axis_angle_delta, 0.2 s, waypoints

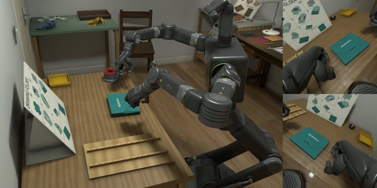R 523 -57 102, -28 23 -93, 82 57 -11, 18, tips 17 24 106, 17 70 108, 6 44 74, -10 40 66, -22 39 60. L 418 233 102, -7 -35 -93, -99 -8 11, 17, tips 17 -25 106, 17 -70 108, 6 -43 74, -10 -40 66, -21 -39 60. Base. Camera 294 1321 783, 9 -86 -50, -99 -11 2

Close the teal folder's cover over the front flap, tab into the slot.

done
